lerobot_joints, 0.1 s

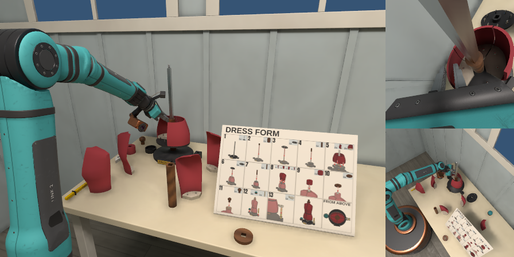R joints 17 5 111 -50 32 -83, 745 -311 176, 46 -58 -68, -89 -32 -33, 18. Base. Camera -418 -327 582, 92 -9 -37, -10 -99 -2
{"j1.pos": 17.5, "j2.pos": 4.7, "j3.pos": 111.2, "j4.pos": -50.5, "j5.pos": 32.1, "j6.pos": -83.3, "grip.pos": 17, "forward.pos": 0.0, "left.pos": 0.0, "turn_left.pos": 0.0}

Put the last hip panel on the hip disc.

{"j1.pos": 17.0, "j2.pos": 3.7, "j3.pos": 111.5, "j4.pos": -49.9, "j5.pos": 32.9, "j6.pos": -83.7, "grip.pos": 17, "forward.pos": 0.0, "left.pos": -0.2, "turn_left.pos": 0.0}
